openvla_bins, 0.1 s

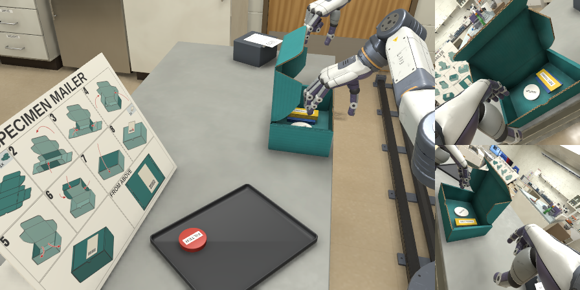R 288 -304 1210, -19 86 48, -88 7 -48, 45, tips 15 6 124, 15 88 125, 7 43 74, -10 40 66, -21 39 59. L 265 -87 971, -1 82 58, 97 14 -18, 77, tips 15 -1 125, 21 -92 125, 4 -92 125, -13 -93 122, -28 -94 107. Base. Camera 1374, 0 -82 -57

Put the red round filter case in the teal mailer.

128 128 128 128 128 128 120 128 128 128 128 128 128 128 128 128 128 128 128 128 128 128 124 139 113 128 128 128 202 128 127 127 128 128 128 128 128 128 128 128 128 128 128 128 128 128 128
